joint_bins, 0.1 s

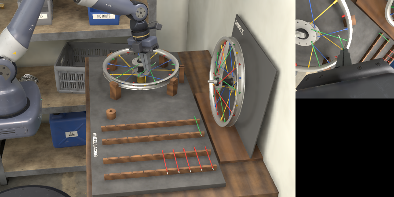R joints -11 41 74 -13 59 -28, 595 60 162, 15 -16 -98, 68 -70 22, 1. Torso joints 542. Base. Camera 334 -1432 1036, 14 82 -56, 98 -17 0

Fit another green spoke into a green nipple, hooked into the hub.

119 125 131 124 129 101 1 128 128 128 128
